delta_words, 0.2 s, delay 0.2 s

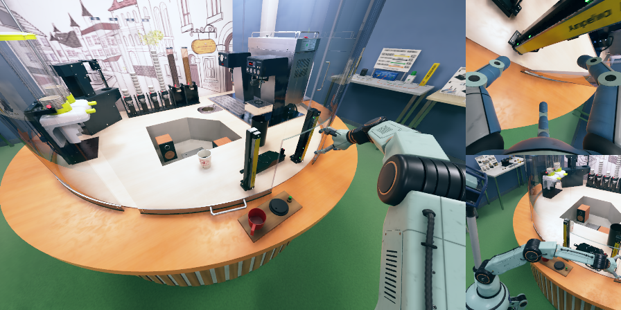R 472 449 662, -19 70 68, 73 -36 57, 116, tips 0 -66 147, 59 33 146, -57 33 147. Base. Camera 612, 0 62 79, 100 0 0

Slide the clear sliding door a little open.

R right 5 up 1 away 4 tipaway 0 open 1t500500500i497507499m500500500 B500500500
